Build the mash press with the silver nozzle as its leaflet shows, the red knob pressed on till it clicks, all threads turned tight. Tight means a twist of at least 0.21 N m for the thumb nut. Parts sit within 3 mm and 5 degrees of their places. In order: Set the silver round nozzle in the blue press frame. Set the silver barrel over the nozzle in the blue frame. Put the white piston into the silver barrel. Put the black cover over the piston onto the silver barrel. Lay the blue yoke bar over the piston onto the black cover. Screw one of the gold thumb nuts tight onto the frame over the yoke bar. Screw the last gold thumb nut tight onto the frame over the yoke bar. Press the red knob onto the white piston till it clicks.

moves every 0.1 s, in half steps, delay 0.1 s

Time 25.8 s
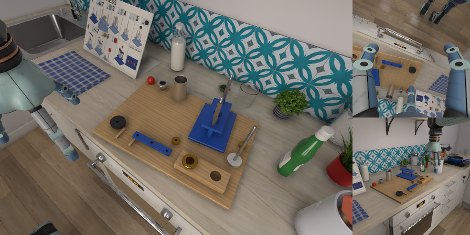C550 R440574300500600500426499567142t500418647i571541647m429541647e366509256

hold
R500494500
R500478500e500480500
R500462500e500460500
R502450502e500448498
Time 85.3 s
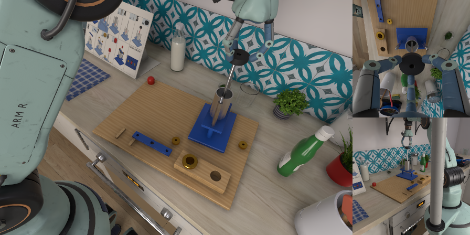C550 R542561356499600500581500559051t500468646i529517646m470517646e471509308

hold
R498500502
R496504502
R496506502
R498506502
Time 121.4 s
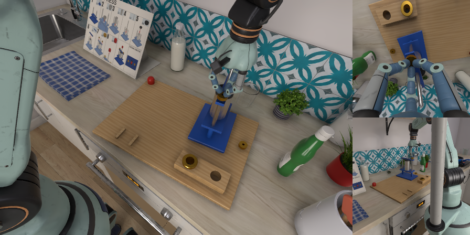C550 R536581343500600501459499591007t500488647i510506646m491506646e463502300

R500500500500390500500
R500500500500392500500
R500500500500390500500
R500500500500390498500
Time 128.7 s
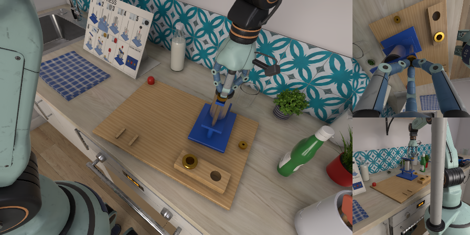C550 R536582343500600500403500476007t500488647i510506647m490506647e463502300

R500512500500588500500
R500512500500608502500i500501500
R500512500500612502500
R500512500500612502500
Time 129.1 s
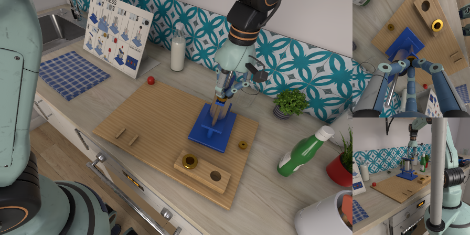C550 R536583343500600501403500526007t500488646i510505646m490506646e463502300

R500512500500612500500
R500512500500614502500i500502500
R500512500500614502500i500502501
R500512502500614502500
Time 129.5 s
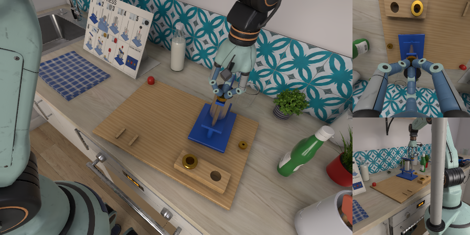C550 R536583343500600501452500588007t500488646i510505646m490506646e463502300

R498512502500612502500t500500501
R500512502500612502500
R500512502500612502500
R500512502500614500500
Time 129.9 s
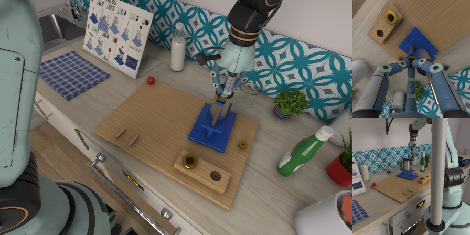C550 R536583343500600500532500595007t500489647i510506646m490506646e463502300

R500512502500612500500
R502512504502610500500
R502512504502614500500
R502512502500612500500i501501501
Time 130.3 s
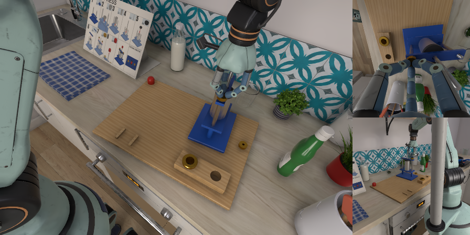C550 R536583343500600500591500541007t500489647i509506646m490506647e463502300

R502512502500610500500
R502512502500612500500m500499501
R502512502500610500500
R504512502500612500500
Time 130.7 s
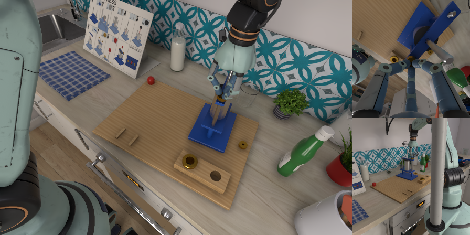C550 R535583343500600500592500460006t500489647i509506647m490506647e463502300

R504512502500612500500
R502512502500612500500i502501500
R502512502500612500500
R502512500500610500500t500499500m499499500
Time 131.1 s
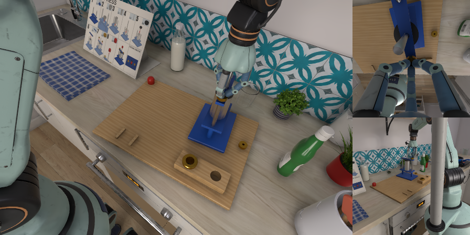C550 R535583343500600501533501406006t500489647i510506647m490506647e463502300

R504512500500610500500i500500501
R504512500498612500500i499500500
R502512500498606500500
R502512500500566500500
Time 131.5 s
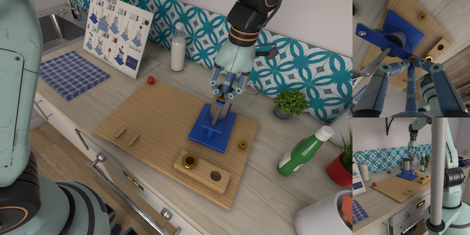C550 R536583343500600501454500411007t500488646i510506646m490506647e463502300

R502512500500524500500
hold
hold
R502502500i499500501
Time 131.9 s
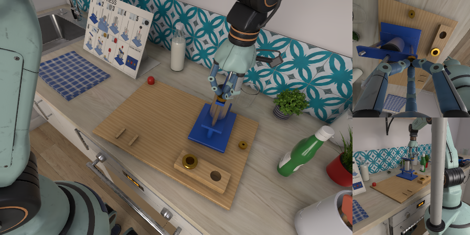C550 R536583343500600501430501429007t500488646i510506646m490506646e463502300

R502492500500494502500
R502492500500456500500
R500496500500414500500m500501500
R498500500500396500500t500501500i500500499
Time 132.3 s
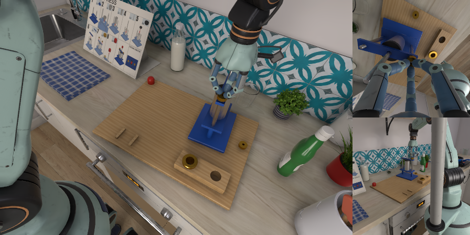C550 R536582343500600501457500410007t500488647i509506647m489505647e463502300

R500500500500392500500
R500500500500392500500
R500500500500392500500
R500500500500390500500
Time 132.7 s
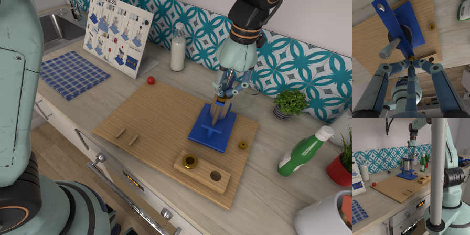C550 R536582343500600500526500404007t500489647i509506646m490506647e463502300

R500500500500390500500
R500500500500392500500
R500500500500388500500
R500500500500390500500
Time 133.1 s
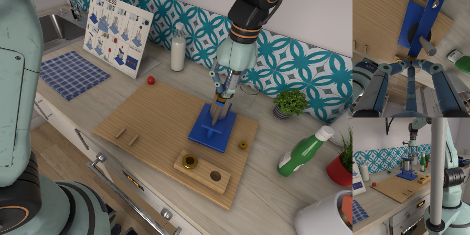C550 R536582343500600500593500464007t500489647i509506646m490506647e463502300

R500502500500390500500
R500502500500392500500
R500500500500392500500
R500500500500390500500
